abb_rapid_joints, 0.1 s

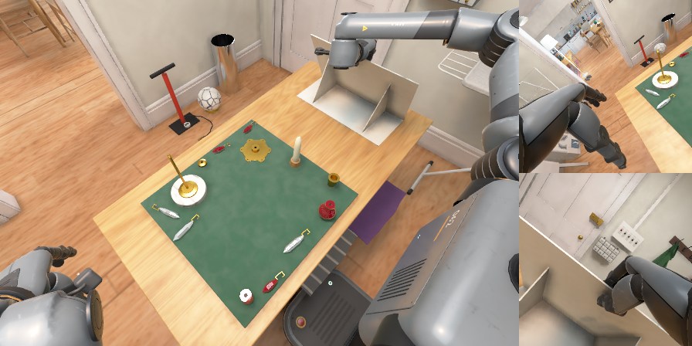R joints 90 86 -96 89 -137 98 -73, 556 -555 241, 2 -49 -87, 5 -87 49, 0, tips 17 37 123, 24 53 125, 6 52 124, -13 51 122. L joints 4 82 25 121 79 -86 29, 501 412 346, 1 0 -100, -100 -1 -1, 96, tips 17 13 122, 29 -106 123, 6 -107 125, -18 -107 121. Torso joints 689. Camera 240 243 762, 39 -37 -84, -72 -70 -3
T_ROB_R: MoveAbsJ [89.6,86.4,-96.0,89.2,-137.2,98.2,-73.4], vmax, fine, tool0;
T_ROB_R: g_MoveTo 0.0;
T_ROB_R: Set_thumb [17.3,36.7,123.2];
T_ROB_R: Set_index [24.0,52.8,124.8];
T_ROB_R: Set_middle [5.6,52.0,124.3];
T_ROB_R: Set_ring [-12.9,50.7,121.7];
T_ROB_L: MoveAbsJ [3.5,82.1,25.0,121.1,78.9,-85.9,28.8], vmax, fine, tool0;
T_ROB_L: g_MoveTo 96.0;
T_ROB_L: Set_thumb [16.9,12.6,122.0];
T_ROB_L: Set_index [29.1,-106.0,123.5];
T_ROB_L: Set_middle [5.6,-106.9,124.6];
T_ROB_L: Set_ring [-18.0,-107.0,121.0];
Set_torso [689.3];

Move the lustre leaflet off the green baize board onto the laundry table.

T_ROB_R: MoveAbsJ [89.5,86.3,-96.0,89.1,-137.0,98.0,-73.4], vmax, fine, tool0;
T_ROB_R: g_MoveTo 2.6;
T_ROB_R: Set_thumb [17.3,34.8,123.2];
T_ROB_R: Set_index [24.0,55.2,124.8];
T_ROB_R: Set_middle [5.6,54.3,124.3];
T_ROB_R: Set_ring [-12.9,52.9,121.7];
T_ROB_L: MoveAbsJ [3.6,82.1,24.9,121.1,78.9,-85.9,28.8], vmax, fine, tool0;
